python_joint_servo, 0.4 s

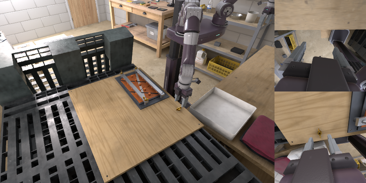R joints 40 57 19 71 -1 33 51, 415 -500 980, 0 0 -100, -100 0 0, 50. L joints 63 29 -12 120 0 43 -63, 216 507 1207, 0 0 -100, 0 -100 0, 94. Torso joints 895. Base. Camera 905 -1067 1672, -66 37 -65, 50 87 -1
right.servo_j([0.699, 0.988, 0.330, 1.246, -0.011, 0.575, 0.886])
right.gripper.move(0.050)
left.servo_j([1.108, 0.506, -0.212, 2.098, -0.004, 0.756, -1.105])
left.gripper.move(0.094)
torso.move(0.895)
base.move(0.000, 0.000, 0.000)

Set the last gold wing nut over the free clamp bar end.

right.servo_j([0.701, 1.098, 0.327, 1.166, -0.007, 0.547, 0.872])
right.gripper.move(0.030)
left.servo_j([1.108, 0.506, -0.212, 2.097, -0.004, 0.756, -1.105])
